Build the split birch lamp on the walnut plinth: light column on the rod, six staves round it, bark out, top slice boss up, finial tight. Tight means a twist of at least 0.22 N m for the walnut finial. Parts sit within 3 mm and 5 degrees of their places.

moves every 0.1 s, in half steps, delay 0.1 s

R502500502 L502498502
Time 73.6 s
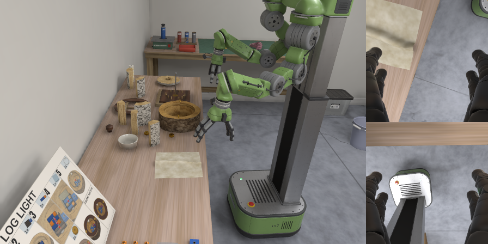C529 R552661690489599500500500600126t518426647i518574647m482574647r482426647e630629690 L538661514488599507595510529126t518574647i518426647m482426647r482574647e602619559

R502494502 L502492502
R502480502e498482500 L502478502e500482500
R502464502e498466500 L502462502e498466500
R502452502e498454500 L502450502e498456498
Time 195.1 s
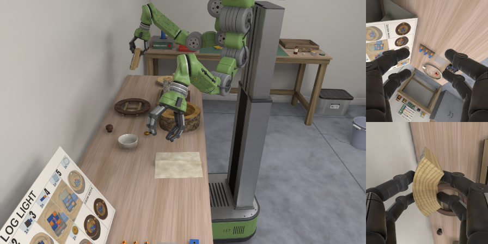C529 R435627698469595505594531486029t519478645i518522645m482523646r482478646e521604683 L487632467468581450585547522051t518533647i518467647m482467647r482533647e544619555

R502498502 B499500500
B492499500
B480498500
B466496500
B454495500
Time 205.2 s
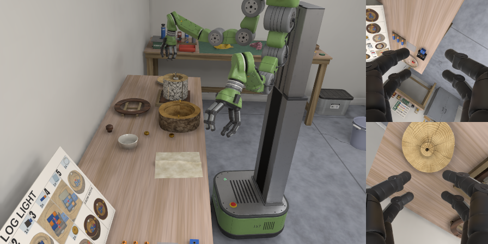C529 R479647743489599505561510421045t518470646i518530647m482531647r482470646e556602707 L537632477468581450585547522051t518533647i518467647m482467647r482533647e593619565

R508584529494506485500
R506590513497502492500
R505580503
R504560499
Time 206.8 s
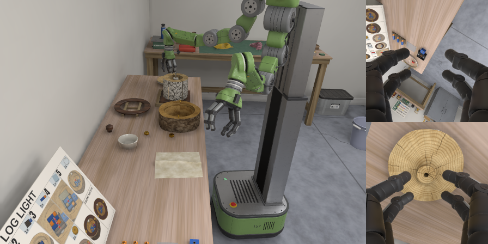C529 R480673748500600500558500419045t518470646i518530647m482531647r482470646e549606714 L537632477468581450585547522051t518533647i518467647m482467647r482533647e593619565

R500528500t500502500i500498500m500498500r500502500
R502534502t500506499i500491498m500491498r500508498
R502534502t500498501i500503501m500504501r500497501
R502532500i500503501
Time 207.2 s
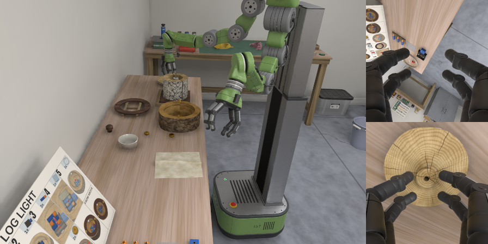C529 R479680748500600500558500419032t518475646i518523645m482523645r482477645e548607714 L537632477468581450585547522051t518533647i518467647m482467647r482533647e593619565

R502526500
R502518500
R502508500
hold
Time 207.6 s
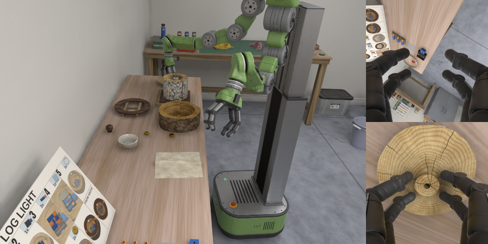C529 R479685748500600500558500419038t518473646i518527646m482527646r482473646e547608714 L537632477468581450585547522051t518533647i518467647m482467647r482533647e593619565

R502500500
hold
Rt500502500i500498500m500498500r500502500
Rt500508500i500492500m500492500r500508500
Rt500512500i500488500m500489500r500511500
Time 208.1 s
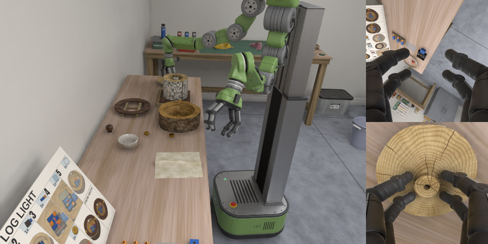C529 R479685748500600500558500419037t518474646i518527646m482527646r482474646e547608714 L537632477468581450585547522051t518533647i518467647m482467647r482533647e593619565

Rt500510500i500489500m500489500r500510500
Rt500505498i500491497m500491497r500509497
Rt500505497i500491496m500493497r500507497
R502498500t500511496i500486495m500490496r500511496
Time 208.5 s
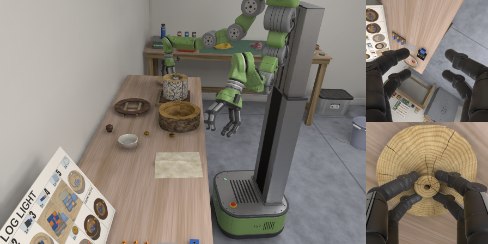C529 R479685748500600500558500419021t518481646i518518646m482515645r482485645e547608714 L537632477468581450585547522051t518533647i518467647m482467647r482533647e593619565

R502490500t500512496i500485495m500490497
R502478500t500512496i500484495m500490497r500511497
R502456500t500512496i500482494m500489496r500511496
R502436500t500513496i500481493m500488496r500512496
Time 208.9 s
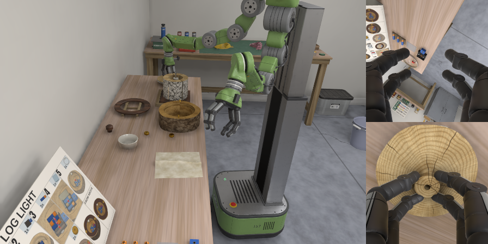C529 R479681748500600500558500419019t519483646i518518646m482514645r482487645e548608714 L537632477468581450585547522051t518533647i518467647m482467647r482533647e593619565

R502414498t500514495i500480492m500486495r500513495
R501396494501502504500t500515494i500479491m500486494r500514494
R499384480503506510500t499515493i500477490m500485493r500515493
R501386464506510515500t499516493i500476490m500484493r500516493e526482472 Le498502500
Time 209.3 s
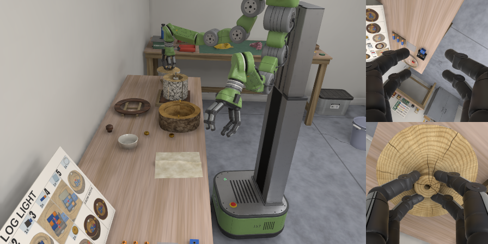C529 R479660746496600502556504418018t519484646i518518646m482513645r482488645e551604712 L537632477468581450585547522051t518533647i518467647m482467647r482533647e593619565

R500396445507514521500t499517493i500475489m500483493r500517492
R500412431506518525500t499518492i500473488m500482492r500518492
R500436417501522524500i500472487m500481491r500519491
R501456407496524517500t499519491i500471486m500480490r500520490
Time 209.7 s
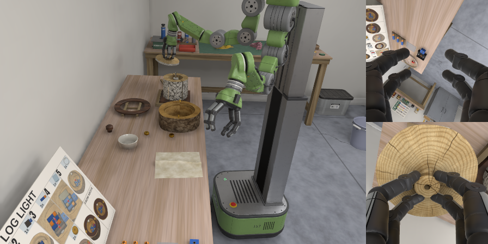C529 R478642733479597508543517411017t519484646i518517646m482512645r482488645e560606703 L537632477468581450585547522051t518533647i518467647m482467647r482533647e593620565

R503476405491526507500t499520490i500470485m500479489r500521489
R505490406488526500500t499521490m500478489r500522489
R508496412486524490500t499522489i501468483m501477488r501523488
R511498420485524480500i501467482m501476487r501524487
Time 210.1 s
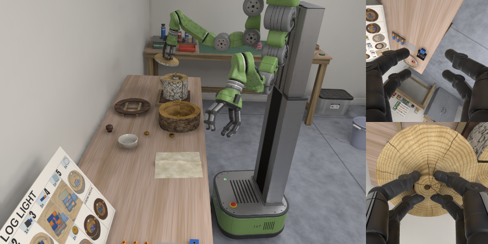C529 R479639713479598505526511404017t519484646i518517646m482512645r482489645e562607696 L537632477468581450585547522051t518533647i518467647m482467647r482533647e593620565

R511498434488520475500
R511498450492516473500
R507496467495510478500t499523489i501467482m501475487r501525487
R505496481496506486500
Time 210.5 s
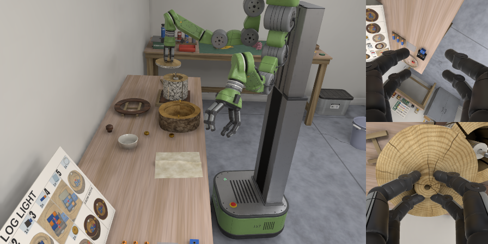C529 R481639701497600501514501401017t519485646i518517646m482512645r482489645e556600693 L537632477468581450585547522051t518533647i518467647m482467647r482533647e593620565

R505498491
hold
hold
Rt498522489i501467482m501476487r501524487
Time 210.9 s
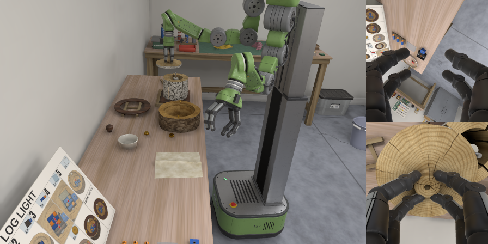C529 R482639699500600500513500401016t519485646i518517646m482512645r482489645e555599692 L537632477468581450585547522051t518533647i518467647m482467647r482533647e593620565

Ri501467483m501476488r501524488
hold
Ri501467482m501476487r501524487
R503498504i501467482m501476487r501524487
R503498504i501467483m501476488r501523488
Ri501467483m501476488r501523488
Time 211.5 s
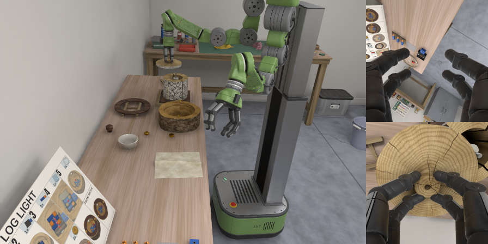C529 R482639700500600500513500401017t519485646i518517646m482512645r482489645e555599693 L537632477468581450585547522051t518533647i518467647m482467647r482533647e593620565

Ri501467483m501476488r501523488
Ri501468482m502476488r502523488
R505498495i502468482m502477488r502523488
R510500484i502468482m502477488r502523488
R518500469i502468482m502477488r502523488
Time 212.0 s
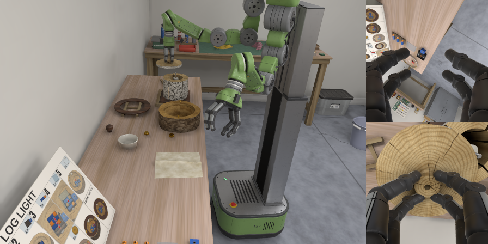C529 R482639698500600500514500401017t519485646i518517646m482512645r482489645e556600692 L537632477468581450585547522051t518533647i518467647m482467647r482533647e593620565

R526500458i502467482m502476488r502523488
R533500447i502467482m502476488r502523488
R534500441i502467482m502476488r502523488
R532502443i502467482m502477488r502523488
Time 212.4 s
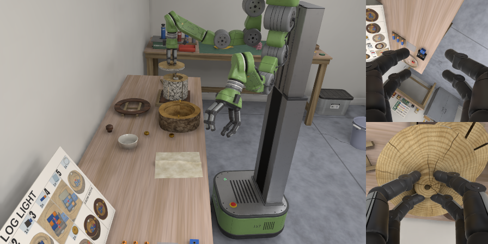C529 R488639687499600500513500401017t519485646i518517646m482512645r482489645e562602688 L537632477468581450585547522051t518533647i518467647m482467647r482533647e593620565

R529502449i502467482m502477488r502523488
R523502462i502467482m502477488r502523488
R515504476i502467482m502477488r502523488
R508506489i502467482m502477488r502523488
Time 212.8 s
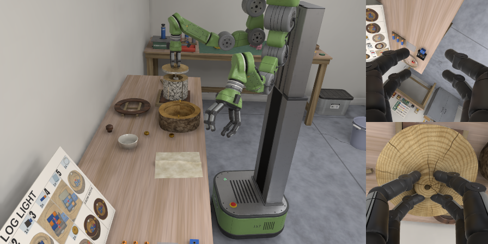C529 R493640678499600500513500401017t519485646i518517646m482512645r482489645e566603685 L537632477468581450585547522051t518533647i518467647m482467647r482533647e593620565

R506510497i502467482m502477488r502523488
R504512501i502467482m502477488r502523488
R502510502i502467482m502477489r502523489
R502510502i502467482m502477489r502522489
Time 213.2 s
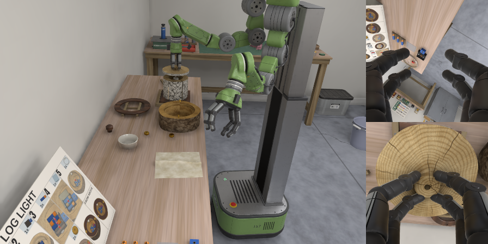C529 R493643678500600500513500401017t519485646i518517646m482512645r482489645e566605685 L537632477468581450585547522051t518533647i518467647m482467647r482533647e593620565

R502510502i502467482m502477489r502522489
R502510502i502467482m502477489r502522489
R502512502i502468482m502477489r502522489
R502512502i502468482m502478489r502522489
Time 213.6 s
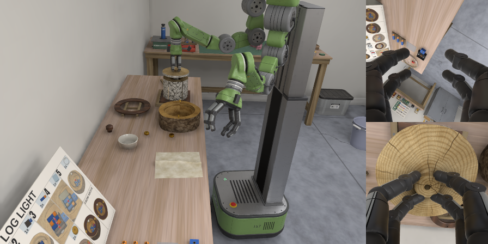C529 R493646678500600500513500401017t519485646i518517646m482512645r482489645e567607685 L537632477468581450585547522051t518533647i518467647m482467647r482533647e593620565

R502510502t498521489i502468482m503478489r503521489
R502506502i502468482m503478489r503521489
Ri502468483m503478490r503521490
Rt499522489i502467482m503477489r503522489
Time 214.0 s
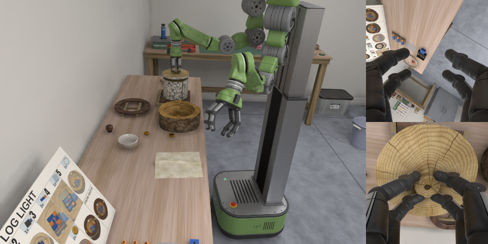C529 R493647678500600500513500401017t519484646i518517646m482512645r482489645e567608685 L537632477468581450585547522051t518533647i518467647m482467647r482533647e593620565

Rt499523489i502466481m503476488r503523488
Ri503466481m503476488r503524488
R502504502i503466481m503476488r503523488
R502510502i503466481m503477488r503523488
R502514502i503467481m503477488r503523488
